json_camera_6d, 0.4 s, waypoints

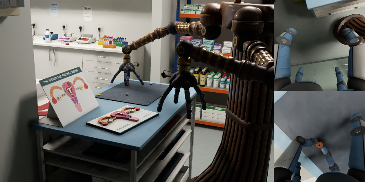R -82 -64 2821, 0 96 28, -19 28 -94, 24, tips 0 -22 178, 132 0 168, 0 21 179, -129 0 170. L 215 80 1627, -1 96 28, -16 -28 95, 195, tips 0 110 179, 110 0 179, 0 -110 179, -110 0 179. Base. Camera 774, 1 -96 -29
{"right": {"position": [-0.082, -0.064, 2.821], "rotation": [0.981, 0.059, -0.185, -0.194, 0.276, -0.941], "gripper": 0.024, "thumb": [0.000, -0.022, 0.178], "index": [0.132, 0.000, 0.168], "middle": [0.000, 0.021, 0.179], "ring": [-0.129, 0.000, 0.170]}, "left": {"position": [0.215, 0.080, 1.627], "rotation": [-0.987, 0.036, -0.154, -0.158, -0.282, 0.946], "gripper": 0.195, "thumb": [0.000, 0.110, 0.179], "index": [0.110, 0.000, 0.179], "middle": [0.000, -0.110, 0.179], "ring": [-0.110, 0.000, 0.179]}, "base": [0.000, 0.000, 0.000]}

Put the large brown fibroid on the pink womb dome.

{"right": {"position": [-0.083, -0.093, 2.781], "rotation": [0.979, 0.062, -0.193, -0.203, 0.277, -0.939], "gripper": 0.009, "thumb": [0.000, -0.019, 0.177], "index": [0.129, 0.000, 0.171], "middle": [0.000, 0.016, 0.176], "ring": [-0.126, 0.000, 0.172]}, "left": {"position": [0.215, 0.079, 1.627], "rotation": [-0.987, 0.035, -0.154, -0.158, -0.283, 0.946], "gripper": 0.195, "thumb": [0.000, 0.110, 0.179], "index": [0.110, 0.000, 0.179], "middle": [0.000, -0.110, 0.179], "ring": [-0.110, 0.000, 0.179]}, "base": [0.000, 0.000, 0.000]}
